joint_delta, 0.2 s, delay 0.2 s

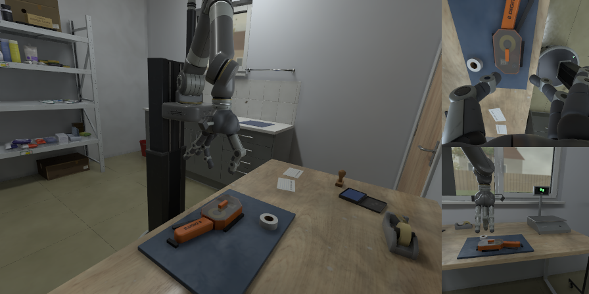R joints 30 33 -18 108 8 45 117, 448 -365 171, 6 0 -100, -99 14 -6, 59, tips 0 -42 176, 30 123 159, 0 40 178, -30 124 157. Torso joints 912. Base. Camera 727 -925 406, -43 86 -27, 88 47 7

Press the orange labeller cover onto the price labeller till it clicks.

done
